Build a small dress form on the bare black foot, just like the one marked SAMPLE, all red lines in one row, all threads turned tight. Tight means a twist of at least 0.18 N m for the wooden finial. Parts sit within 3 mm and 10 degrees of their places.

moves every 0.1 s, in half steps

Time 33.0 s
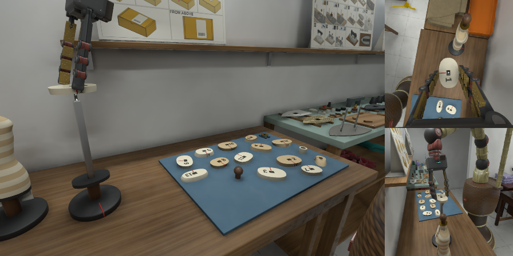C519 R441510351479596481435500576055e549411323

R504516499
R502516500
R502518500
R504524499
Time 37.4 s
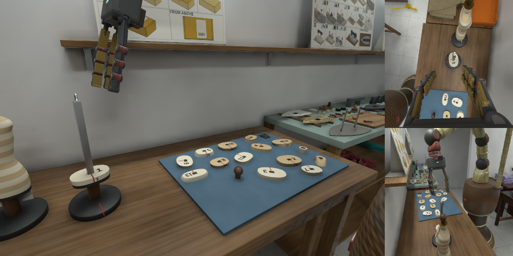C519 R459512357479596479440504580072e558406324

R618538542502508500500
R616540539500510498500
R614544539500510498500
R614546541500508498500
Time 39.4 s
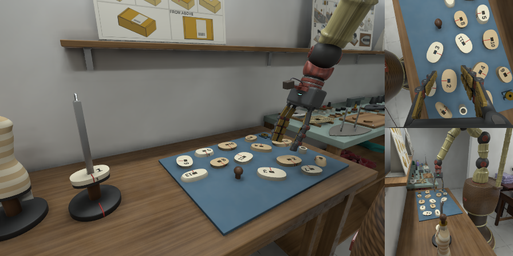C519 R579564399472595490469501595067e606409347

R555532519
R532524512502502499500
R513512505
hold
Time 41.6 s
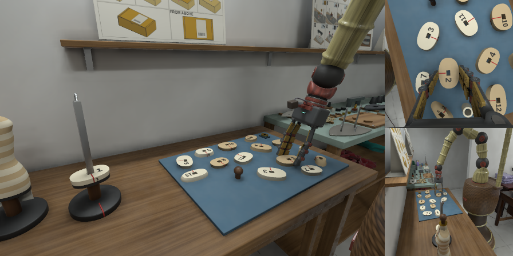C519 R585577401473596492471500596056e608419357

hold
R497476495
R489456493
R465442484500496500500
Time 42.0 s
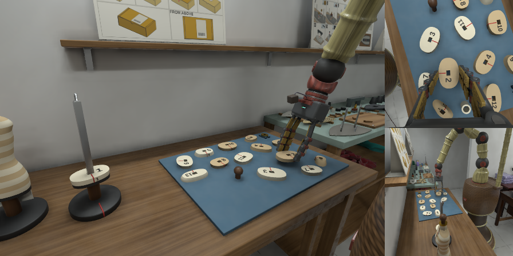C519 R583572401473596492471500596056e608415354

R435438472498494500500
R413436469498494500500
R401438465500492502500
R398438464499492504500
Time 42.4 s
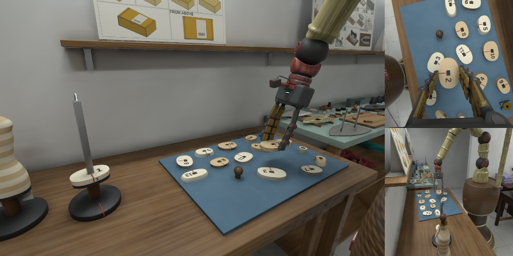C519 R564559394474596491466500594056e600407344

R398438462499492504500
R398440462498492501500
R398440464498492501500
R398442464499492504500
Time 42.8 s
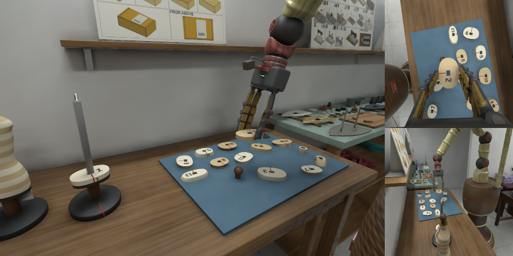C519 R542547387475596489461500592056e593401334

R398442464499492504500
R398442464498492501500
R398442464498492501500
R398444464499492504500
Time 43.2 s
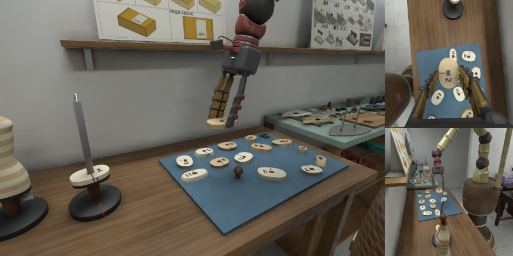C519 R519535379476596488456500590056e587398328

R398442464499492504500
R398442464498492501500
R398444464498490501500
R398444464499490504500
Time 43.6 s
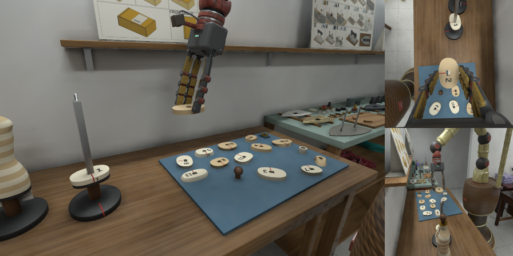C519 R496524371477596486450501586056e580398325

R398444464499492504500
R399442464500492502500
R399442466500492502500
R398444464500492502500
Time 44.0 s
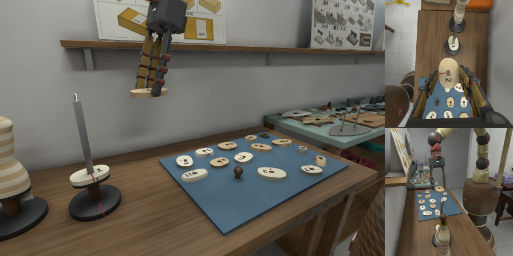C519 R474512364478596485445500583056e571399323

R398448462498492501500
R396458461499492504500
R397470459499490504500
R407486460500490502500
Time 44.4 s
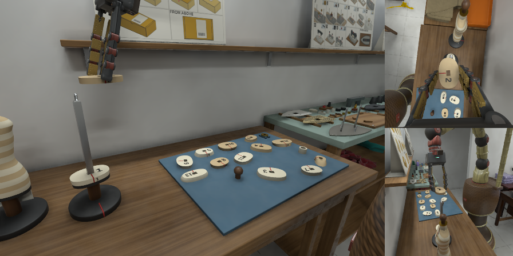C519 R451505356479596483439501579056e558404323

R424502466500490502500
R450512476
R473514485499496504500
R491506494
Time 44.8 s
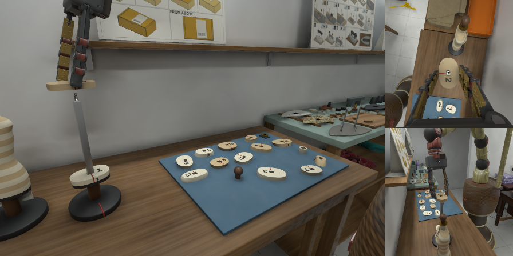C519 R440508351479596482435500576056e549410323

hold
hold
hold
hold
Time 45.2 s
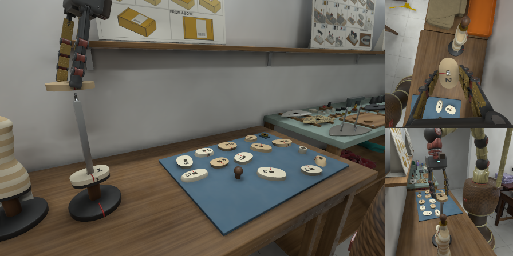C519 R440508351478596482435500576056e548411323

hold
R506496501
hold
hold
R504496499
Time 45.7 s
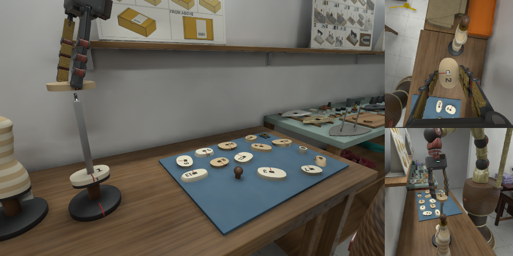C519 R440508352478596482435500576056e549411323

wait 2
R506502499
R509510498
R507516497
R504518499
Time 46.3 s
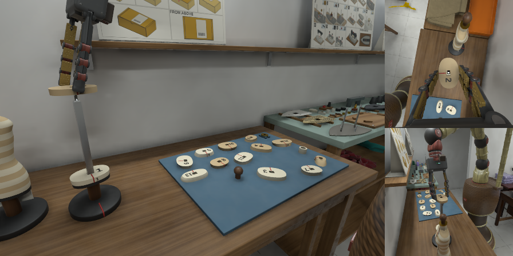C519 R441511351478596482435500576056e549411323

R502518500
R502518500
R504522499
R504530499
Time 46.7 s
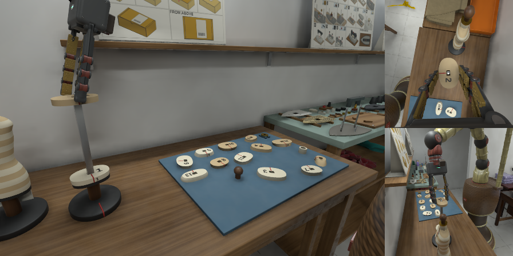C519 R441516351479596482435500576056e547412324

R502548499
R502566499
R502580500
R502582500
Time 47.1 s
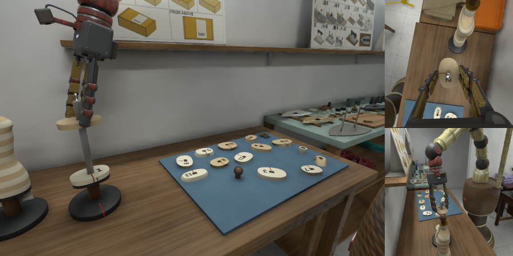C519 R441530351479596481435500576056e543417326

R504582499
R502580499
R502572499
R502564499
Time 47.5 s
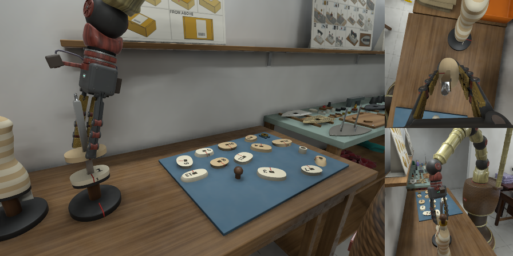C519 R441548351479596481435501576056e538425328

R502546500
R502534499500500500513
R502520499
R502510499
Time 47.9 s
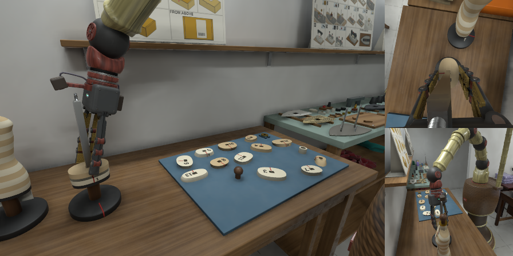C519 R441557351479596481435501576056e535429329

R502502499
hold
hold
R504496501
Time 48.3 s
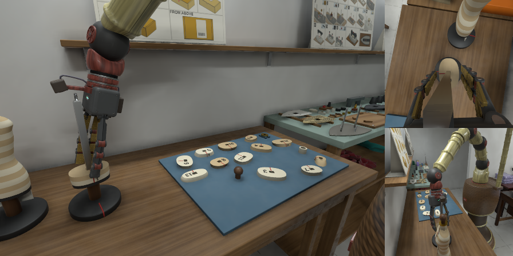C519 R441558351479596481435500576069e535429329

hold
hold
hold
R502474499
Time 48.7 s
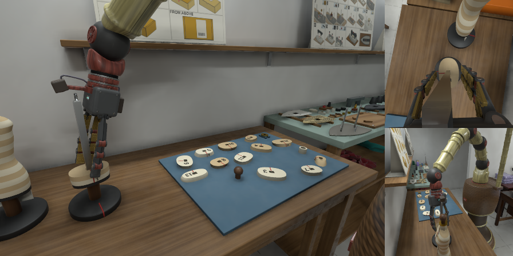C519 R441557351479596481435501576069e535429329

R504448499
R504412499
R505390497
R502374499
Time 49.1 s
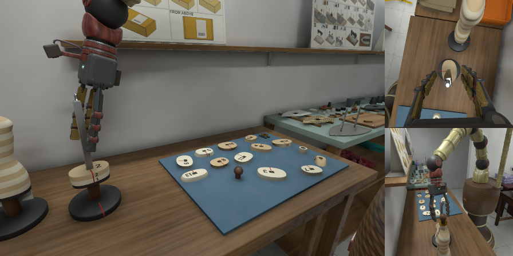C519 R441538351478596482435500576069e541421327

R502370499
R502374500
R504386501
R514414503499494498500
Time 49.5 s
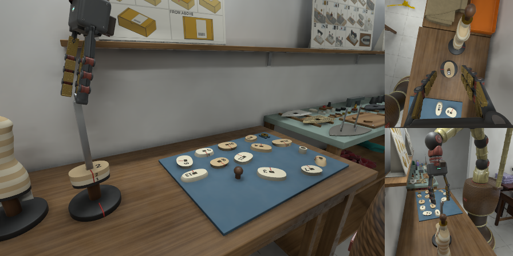C519 R441513351478596482435500576069e548412324

R527440508498488500500
R553476519500474500500
R582504527500460500500
R602528530500448500500
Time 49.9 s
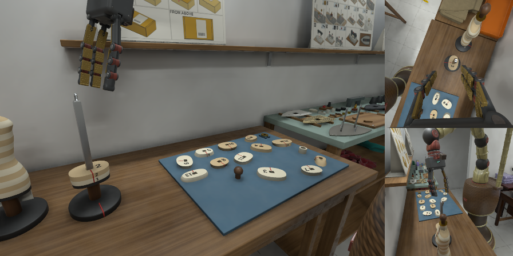C519 R454511356483596477419500559069e554408325

R612540532500442498500
R616550529500438498500
R617554527500436498500
R617556527500436498500
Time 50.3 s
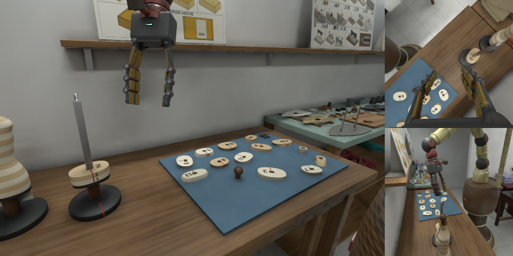C519 R479522362495596472401500516069e561406329

R615556527500436498500
R615558527502436499500
R615558527502436499500
R615558527503436497500
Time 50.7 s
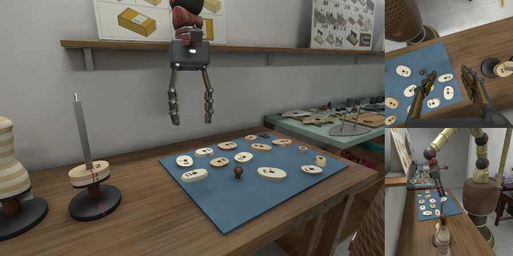C519 R500533366506596472403499475069e565407332

R614558529503436497500
R614560529502436499500
R613560528502436499500
R613558528502436499500
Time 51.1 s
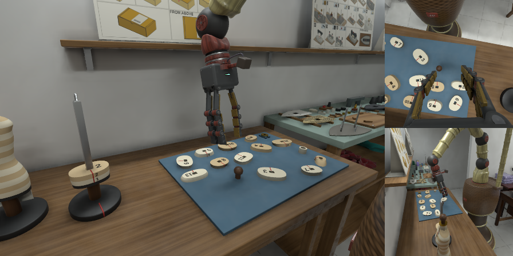C519 R527548373519596479430499429069e569408335

R613560526502436499500
R611560528502438499500
R607558527502440499500
R593552524502448499500
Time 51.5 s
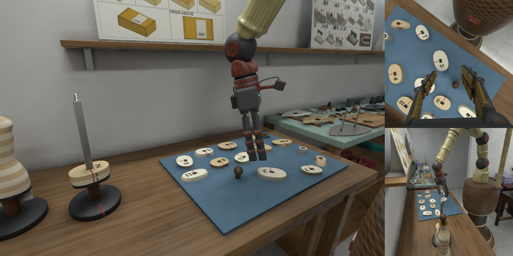C519 R550561378526596489468498405069e574409338

R574544519502458499500
R548534513504470499500
R529524507504482499500
R514512503
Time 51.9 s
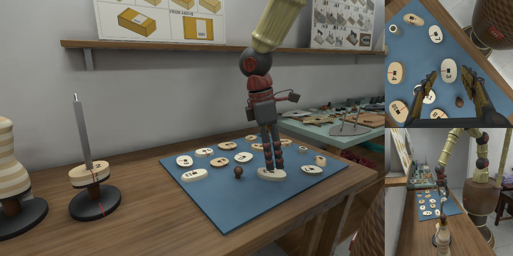C519 R560568380528596496486500401069e576412341

hold
hold
R502496500500500500500
hold
hold
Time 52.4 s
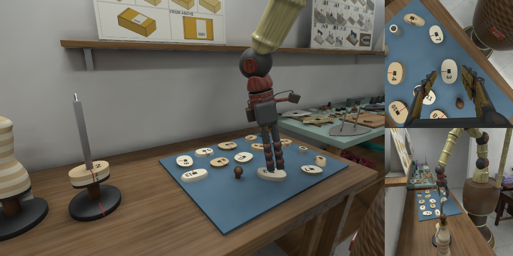C519 R560568381528596496486500401069e576412341

R504512499
R504526499
R504532499
R502528499500500500481
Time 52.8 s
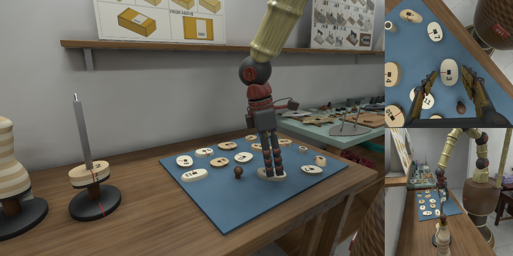C519 R560574380528596496486500401069e574415343

R502524499
R502516500
hold
R502500499
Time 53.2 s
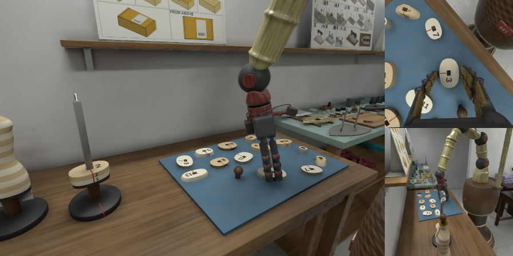C519 R560577380528596496486500401064e572418345

hold
hold
hold
hold
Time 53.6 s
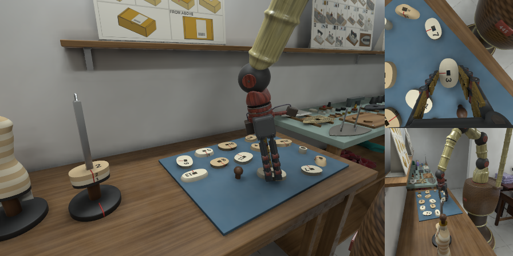C519 R560577380528596496486500401054e572418345

hold
R500476498e509494488
R493454496500506500500
R467438490500520500500
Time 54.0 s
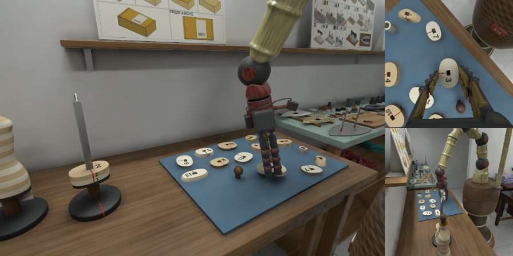C519 R558571380528596495483500402054e574415342

R440430484500536500500
R417428479498546500500
R405428474498552501500
R401430475498556501500
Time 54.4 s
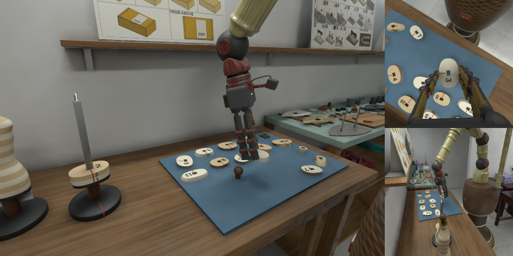C519 R540557375525596487450501413054e572410337

R401430475498556501500
R402430473498556501500
R400430472498556501500
R400432472497556503500
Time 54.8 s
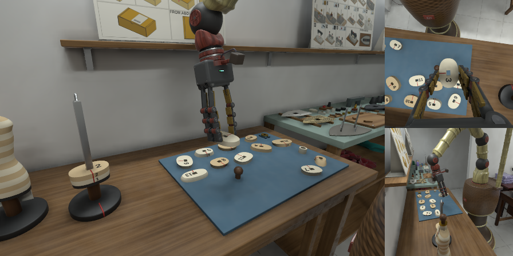C519 R518542370518596478420501440054e569408333

R400432472497558503500
R400432472498558501500
R399432474500558502500
R397434474500558502500
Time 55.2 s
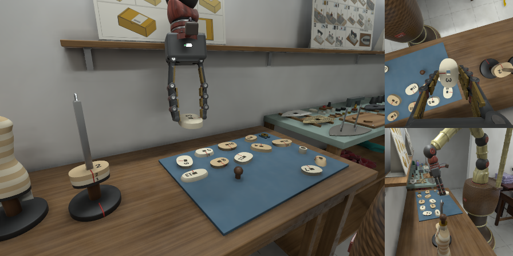C519 R496528365507596473402501479054e565407331

R398434472498558501500
R398434472498558501500
R399434474499558504500
R399434474499558504500
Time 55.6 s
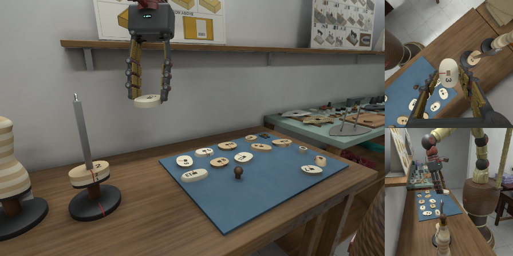C519 R476517360496596472401501516054e561407328

R397434474500558502500
R397444474500558502500
R398456472500560502500
R408478472499556504500
